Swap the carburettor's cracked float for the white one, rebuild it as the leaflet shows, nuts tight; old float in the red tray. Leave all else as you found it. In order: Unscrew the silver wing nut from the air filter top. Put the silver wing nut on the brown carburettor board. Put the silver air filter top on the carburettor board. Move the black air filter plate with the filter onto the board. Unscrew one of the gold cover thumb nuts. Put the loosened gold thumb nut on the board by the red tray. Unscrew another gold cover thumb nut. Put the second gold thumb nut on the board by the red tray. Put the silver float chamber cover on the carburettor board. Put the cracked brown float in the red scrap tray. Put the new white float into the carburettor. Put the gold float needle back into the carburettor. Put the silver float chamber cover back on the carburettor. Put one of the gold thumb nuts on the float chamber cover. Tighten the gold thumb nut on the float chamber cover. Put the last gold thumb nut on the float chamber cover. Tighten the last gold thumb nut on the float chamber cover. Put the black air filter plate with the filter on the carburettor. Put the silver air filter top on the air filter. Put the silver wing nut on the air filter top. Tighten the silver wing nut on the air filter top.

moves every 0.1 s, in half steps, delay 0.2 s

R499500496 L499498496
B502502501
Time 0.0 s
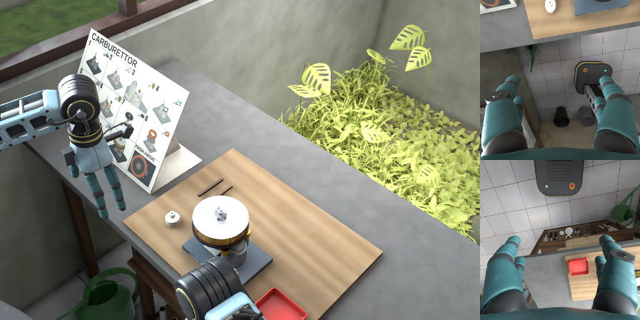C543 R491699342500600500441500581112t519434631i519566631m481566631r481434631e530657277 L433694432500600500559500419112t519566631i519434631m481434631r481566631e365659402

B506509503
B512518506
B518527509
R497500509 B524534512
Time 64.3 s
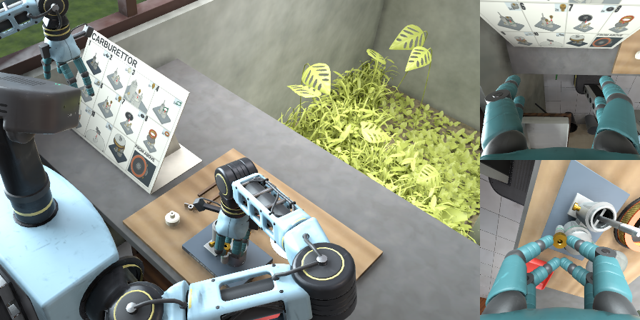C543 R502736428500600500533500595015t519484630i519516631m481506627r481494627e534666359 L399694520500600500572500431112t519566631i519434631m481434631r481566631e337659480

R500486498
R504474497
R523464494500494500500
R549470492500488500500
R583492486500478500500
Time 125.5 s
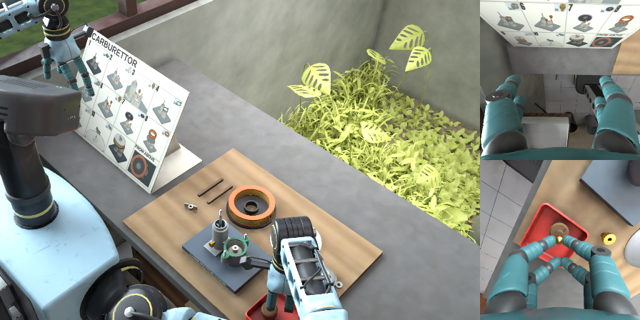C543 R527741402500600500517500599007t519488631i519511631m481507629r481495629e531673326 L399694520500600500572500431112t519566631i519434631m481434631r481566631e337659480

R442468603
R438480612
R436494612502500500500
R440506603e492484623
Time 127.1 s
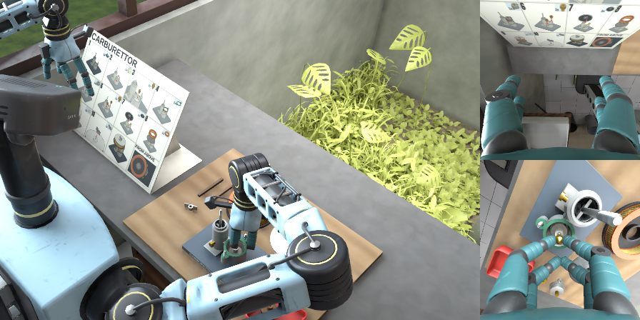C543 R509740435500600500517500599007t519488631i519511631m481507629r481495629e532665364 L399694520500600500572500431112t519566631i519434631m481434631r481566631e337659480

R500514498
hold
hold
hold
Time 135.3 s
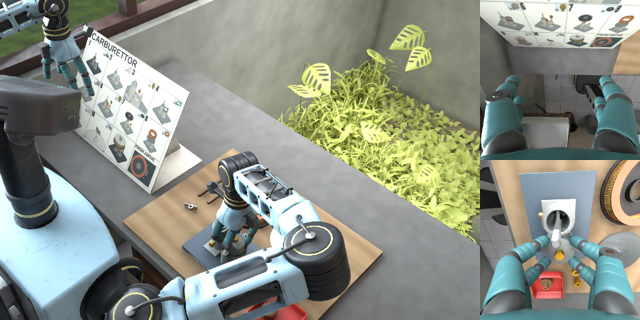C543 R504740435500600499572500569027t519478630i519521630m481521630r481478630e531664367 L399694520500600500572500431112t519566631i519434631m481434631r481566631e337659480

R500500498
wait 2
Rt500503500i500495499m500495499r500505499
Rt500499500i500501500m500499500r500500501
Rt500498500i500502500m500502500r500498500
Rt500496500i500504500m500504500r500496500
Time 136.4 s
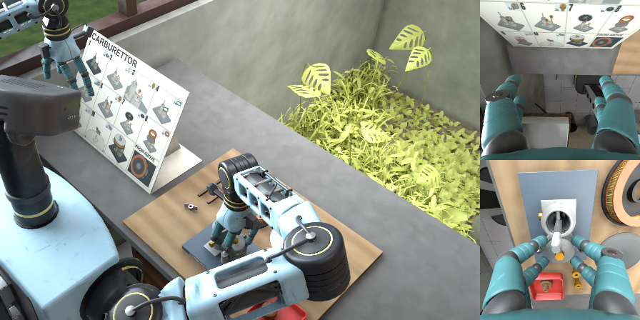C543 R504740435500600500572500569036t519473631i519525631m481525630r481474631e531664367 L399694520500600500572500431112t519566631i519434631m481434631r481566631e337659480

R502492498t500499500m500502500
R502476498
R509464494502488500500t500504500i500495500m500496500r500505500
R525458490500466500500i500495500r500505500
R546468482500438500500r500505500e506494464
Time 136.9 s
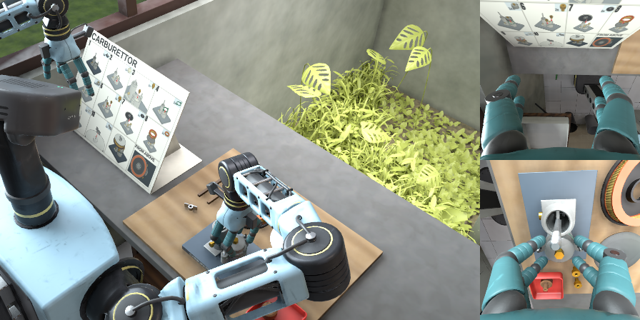C543 R504738436500600500572500570040t519472631i519528631m481528630r481472631e531663366 L399694520500600500572500431112t519566631i519434631m481434631r481566631e337659480

R567482476500412500500t499500500i500499500m500500501r500501500e509504458
R579500473500392500500t500503500i500494499m500495499r500506499e511516456
R580514472498384500500t500502500i500498500m500498500r500501500e511524460
R579524474500380500500t500503500i500495499m500495499r500506499e509526468
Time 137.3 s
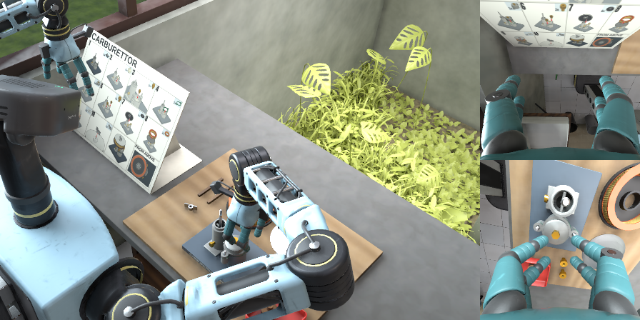C543 R512733433500600500540500592032t519476630i519524631m481524631r481477631e533663359 L399694520500600500572500431112t519566631i519434631m481434631r481566631e337659480

R575530473500380500500t500499500i500501500m500501500r500499500
R572534472500380498500t500503500i500494499m500495499r500506499
R568536470500380498500t500500501i500502501m500501501r500498501
R564538471500382498500e504522477
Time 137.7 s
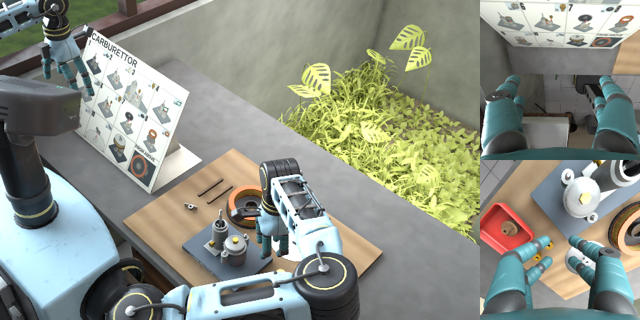C543 R528738428499600500461499592025t519478630i519520630m481521630r481480630e534668353 L399694520500600500572500431112t519566631i519434631m481434631r481566631e337659480

R560542470500384498500e503520479
R550538471500400498500e501514484
R536534476500424498500
R522522484500452500500
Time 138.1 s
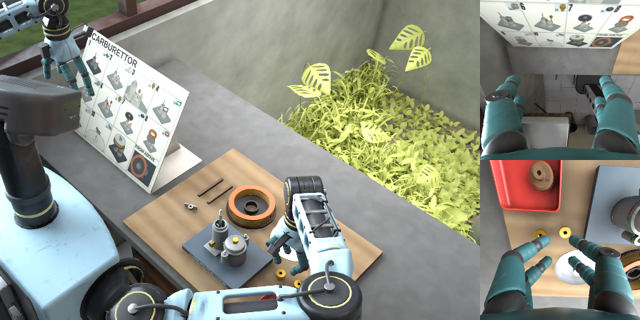C543 R537744424500600500415500552027t519478631i519521631m481521631r481479631e535672349 L399694520500600500572500431112t519566631i519434631m481434631r481566631e337659480

R510512490
hold
hold
hold
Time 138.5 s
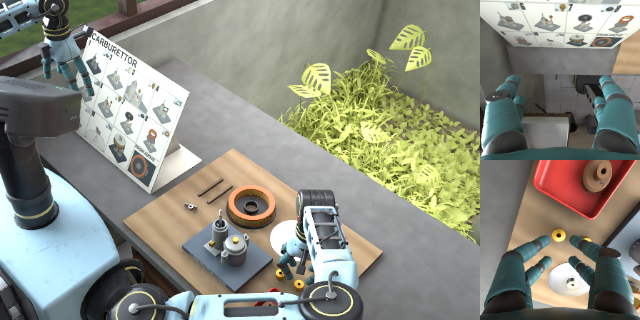C543 R541748421499600500404499527027t519478631i519522631m481521631r481479631e535673347 L399694520500600500572500431112t519566631i519434631m481434631r481566631e337659480

R500508498
R500520500
R500526498
R500526498
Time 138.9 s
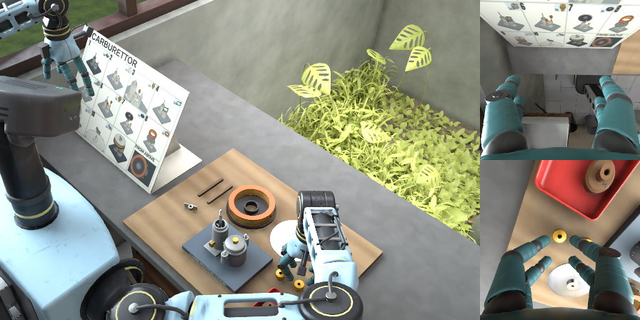C543 R541750421500600500404500527027t519478631i519522631m481521631r481479631e535674348 L399694520500600500572500431112t519566631i519434631m481434631r481566631e337659480

R500516498
hold
hold
Rt500506500i500495500m500495500r500506500
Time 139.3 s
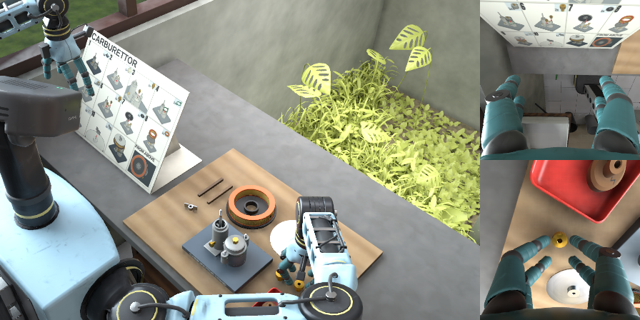C543 R541753421500600500404500527027t519478631i519522631m481521631r481479631e535675348 L399694520500600500572500431112t519566631i519434631m481434631r481566631e337659480

hold
Rt500506500i500495500m500495500r500506500
Rt500502500i500499500m500499500r500502500
Rt500505498i500493498m500494498r500506498
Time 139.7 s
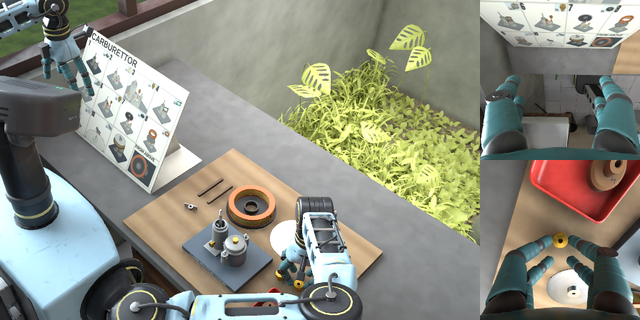C543 R541753421500600500404500527019t519483632i519519631m481517631r481484631e535675348 L399694520500600500572500431112t519566631i519434631m481434631r481566631e337659480

Rt500509496i500486495m500488495r500512495
Rt500511495i500483493m500485494r500515493
Ri500483493m500489495r500511495
Rt500510496i500482493m500493497r500507497
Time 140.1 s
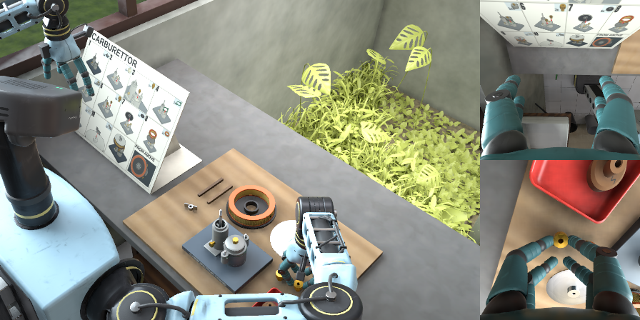C543 R541753421500600500404500527016t519485631i519518631m481508628r481494628e535675348 L399694520500600500572500431112t519566631i519434631m481434631r481566631e337659480

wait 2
R496488501
R491474506500498498500
R476456516500496498500
R460442529500494500500
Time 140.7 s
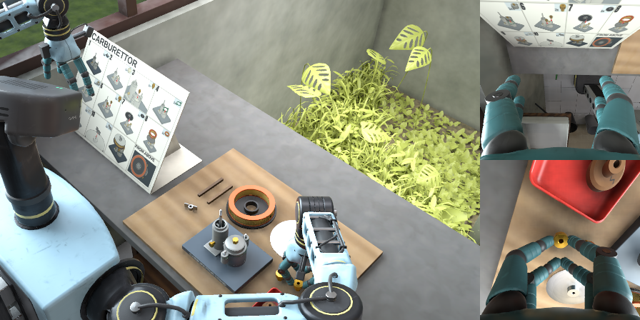C543 R541751422500600500404500526016t519485630i519517631m481507627r481494627e535675348 L399694520500600500572500431112t519566631i519434631m481434631r481566631e337659480

R441432547500490500500
R426432557500488500500e493466556
R414436565500486500500e489464569
R408442570500486500500e486468573
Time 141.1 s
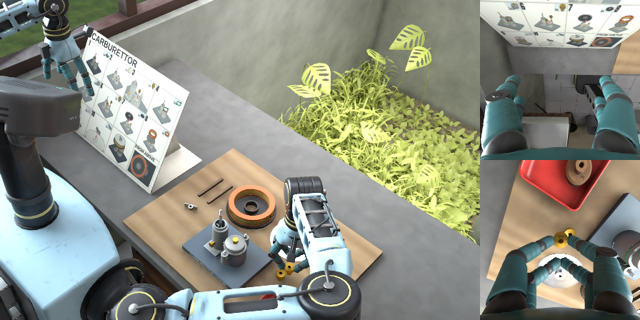C543 R532741429501600500402501521016t519485630i519517631m481507627r481494627e535671354 L399694520500600500572500431112t519566631i519434631m481434631r481566631e337659480

R409454572500484502500e481476580
R412468568500486502500
R432488552500488502500
R455502534
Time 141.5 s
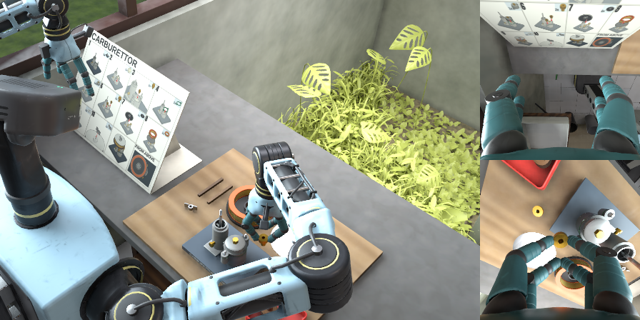C543 R516732442500600499401501513016t519485630i519517631m481507627r481494627e532666368 L399694520500600500572500431112t519566631i519434631m481434631r481566631e337659480

R478508514502496502500
hold
hold
hold
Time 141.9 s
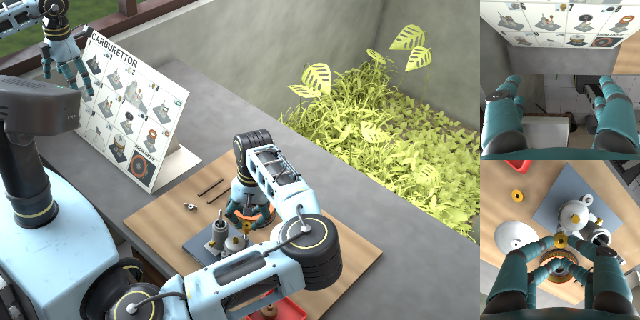C543 R510733446500600500400500509016t519485630i519517631m481507627r481494627e530666373 L399694520500600500572500431112t519566631i519434631m481434631r481566631e337659480

R500500498
hold
hold
R502502498501500504500
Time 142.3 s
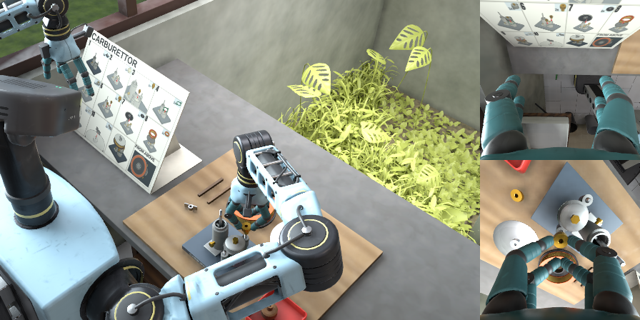C543 R510733446500600500400500509016t519485630i519517631m481507627r481494627e530666373 L399694520500600500572500431112t519566631i519434631m481434631r481566631e337659480

R502506498500500510500t500510497i500481492
R502512498500500510500
R502518498499500508500
R500518498
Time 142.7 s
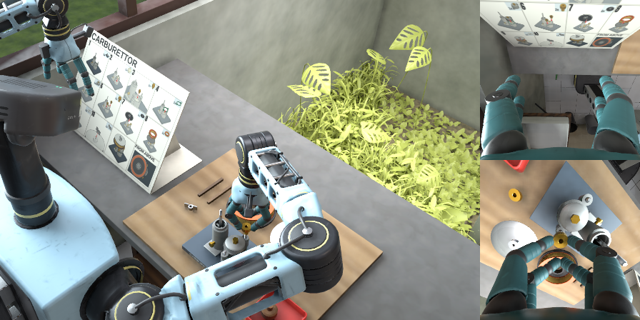C543 R510734446496600500401496509016t519485631i519517631m481507627r481494627e531667373 L399694520500600500572500431112t519566631i519434631m481434631r481566631e337659480

R500514498
hold
hold
hold
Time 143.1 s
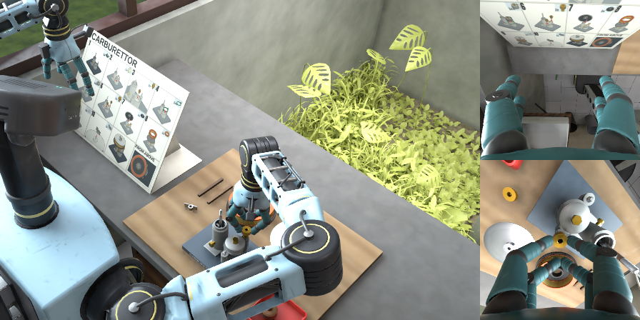C543 R510737446494600500401494509016t519485631i519517631m481507627r481494627e531669373 L399694520500600500572500431112t519566631i519434631m481434631r481566631e337659480

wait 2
R509500494500550500500t500512496i500481492m500493497r500507497e501494494
R517500491502598500500t500512495i500479491m500491496r500509496e503488483
R522500486502636500500e506486475
R519500481502644500500e506486473
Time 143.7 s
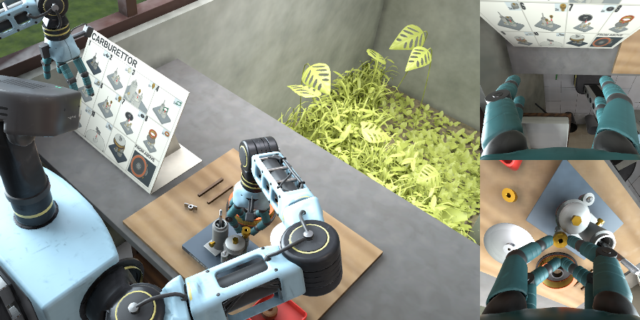C543 R511737446494600501406494533016t519485631i519517631m481507627r481495627e531668372 L399694520500600500572500431112t519566631i519434631m481434631r481566631e337659480

R514500477500646500500e504484475
R510500474500646502500e502484477
R506500473500648502500e502484477
R499500472502648500500e501484480
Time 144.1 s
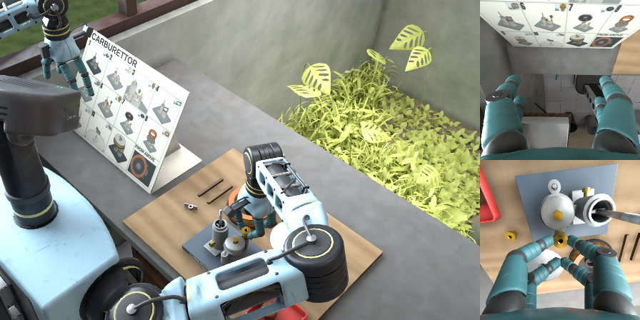C543 R514737443497600505455494589015t519485631i519517631m481506627r481495627e532665367 L399694520500600500572500431112t519566631i519434631m481434631r481566631e337659480

R493500473502648500500e498484488
R490500475500646500500e495482497
R484502480500646500500e493482507
R481502483500640500500t500509497i500484494m500493497r500507497e492482512
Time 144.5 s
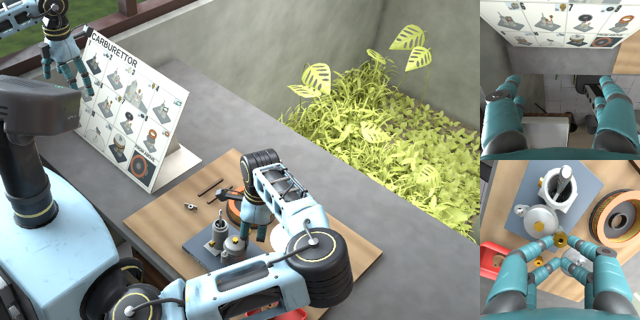C543 R514737439503600506551494586015t519485630i519517631m481506627r481495627e532662364 L399694520500600500572500431112t519566631i519434631m481434631r481566631e337659480

R484502489500604500500t500503499i500494498m500498499r500502499
R493502493500554500500t500499500i500501500m500501500r500499500
R506502501500476500500t500497500i500503500m500503500r500497500
R515500508500412500500t500495500i500505500m500505500r500495500
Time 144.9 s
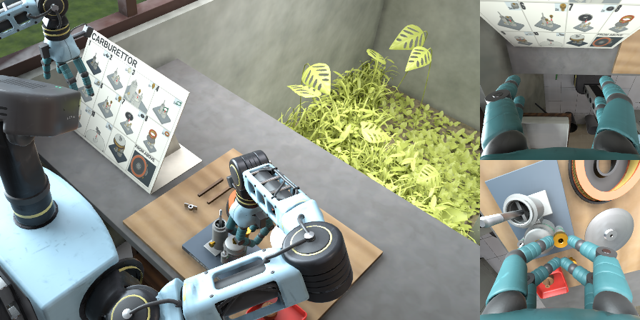C543 R511737437505600503593494537017t518485630i519519631m481507628r481494628e531660365 L398694520500600500572500431112t519566631i519434631m481434631r481566631e337659480

R518500513500370500500t500493501i500505500m500509502r500489502e506516497
R517500515500356500500t500493501i500502500m500510503r500488503e504516501
R511500518500352500500t500493501m500509503e503516508
R507500519500350500500t500494501i500499500m500506502r500494502e502520514
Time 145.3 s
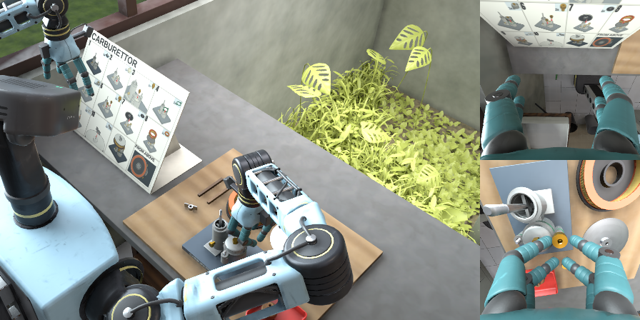C543 R513737439503600505563494578026t519481630i519523631m481514629r481487629e532662364 L399694520500600500572500431112t519566631i519434631m481434631r481566631e337659480

R502500522500350500500m500504501r500496501e501520518
R497500521500352500500e500522522
R492500522502352500500t500501500e496516527
R487500516500352500500t500506500i500494500m500495500r500505500
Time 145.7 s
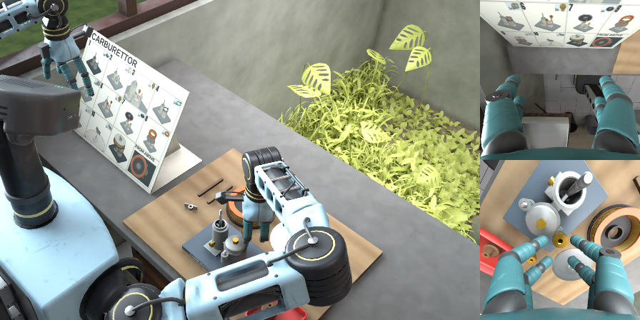C543 R514737443497600505468494595032t519474631i519522631m481521631r481479631e532665367 L399694520500600500572500431112t519566631i519434631m481434631r481566631e337659480

R480498514500352500500t500511500m500495500
R481498509500360500500t500505500i500494500m500495500r500505500
R485498505502398500500t500506500i500496500m500496500r500504500e495508519
R492498501502448500500t500503498i500493497m500495498r500506498
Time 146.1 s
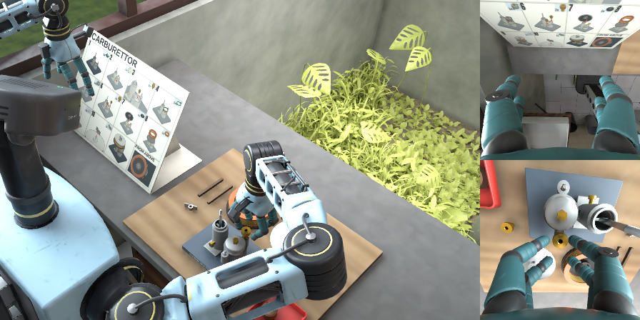C543 R512737446494600501411494544020t519482631i519518631m481518631r481483631e531668372 L399694520500600500572500431112t519566631i519434631m481434631r481566631e337659480

R503500495502524500500t500508496i500486494m500488495r500512495
R514500489500588500500t500512495i500479491m500483492r500517492
R520498484500630500500e505488479
R519498481500644500500t500512496e504482475
